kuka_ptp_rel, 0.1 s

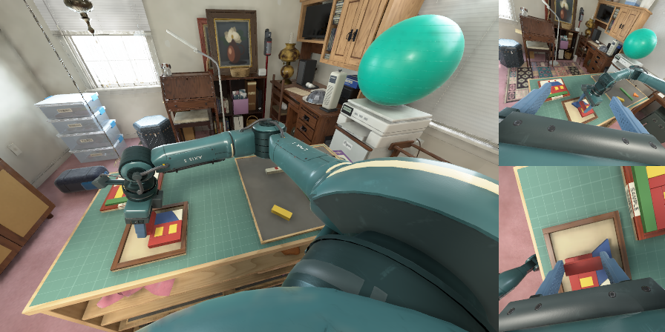R joints 80 27 -86 97 -104 74 10, 488 -26 943, 17 24 -96, 87 -49 3, 66. L joints 49 40 -1 111 -83 86 -10, 466 191 1246, 42 -85 -33, -88 -46 8, 110. Torso joints 420. Base. Head -43 39. Camera 92 -59 1359, 57 -53 -63, -68 -73 0

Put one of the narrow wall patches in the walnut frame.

R: PTP_REL {A1 -0.51, A2 -1.57, A3 -0.31, A4 -1.69, A5 -0.25, A6 -0.39, A7 -0.26}
R: GRIP(56.4)
